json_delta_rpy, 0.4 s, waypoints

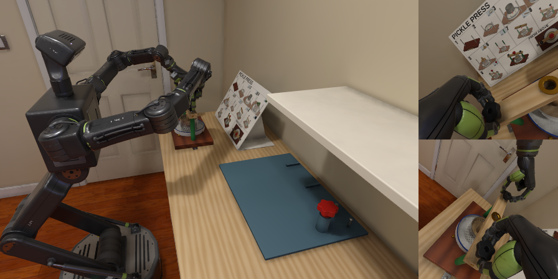R 502 80 199, -1 -1 -100, -7 100 -1, 31, tips 14 24 124, 24 70 125, 6 69 125, -10 43 56, -22 42 51. L 501 312 198, -1 2 -100, -100 -8 1, 30, tips 14 -22 124, 24 -68 125, 6 -67 125, -10 -43 56, -22 -42 51. Base. Camera 330 -971 637, 20 84 -50, 97 -24 -1

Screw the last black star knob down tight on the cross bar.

{"right": {"position": {"x": 0.4, "y": 0.0, "z": -0.9}, "rotation": {"roll": -0.7, "pitch": -0.7, "yaw": -39.3}, "grip": 0.17, "thumb": {"thumb_x": 2.0, "thumb_y": 13.0, "thumb_z": -3.0}, "index": {"index_x": -1.6, "index_y": -6.4, "index_z": -1.3}, "middle": {"middle_x": 0.8, "middle_y": -6.0, "middle_z": -2.0}, "ring": {"ring_x": 0.3, "ring_y": -0.5, "ring_z": 0.0}, "little": {"little_x": 0.4, "little_y": 0.0, "little_z": 0.2}}, "left": {"position": {"x": -0.2, "y": -1.0, "z": -0.8}, "rotation": {"roll": -0.7, "pitch": 0.7, "yaw": -39.0}, "grip": 0.16, "thumb": {"thumb_x": 2.9, "thumb_y": -16.0, "thumb_z": -3.0}, "index": {"index_x": -1.0, "index_y": 7.9, "index_z": -1.9}, "middle": {"middle_x": -0.1, "middle_y": 6.4, "middle_z": -2.1}, "ring": {"ring_x": -0.2, "ring_y": 0.5, "ring_z": -0.1}, "little": {"little_x": 0.4, "little_y": 0.0, "little_z": -0.1}}, "base": {"forward": 0.0, "left": -0.1, "turn_left": 0.0}}
